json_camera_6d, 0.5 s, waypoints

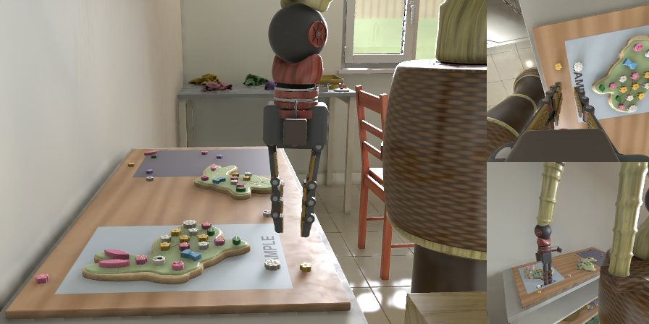R 75 88 779, 0 97 26, -100 -3 9, 27. Base. Camera 353, -1 -97 -25
{"arm": {"position": [0.075, 0.088, 0.779], "rotation": [-0.098, 0.258, -0.961, -0.995, -0.027, 0.094], "gripper": 0.027}, "base": [0.000, 0.000, 0.000]}

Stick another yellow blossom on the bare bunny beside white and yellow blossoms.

{"arm": {"position": [0.092, 0.114, 0.725], "rotation": [-0.162, 0.249, -0.955, -0.987, -0.036, 0.158], "gripper": 0.027}, "base": [0.001, 0.000, 0.000]}
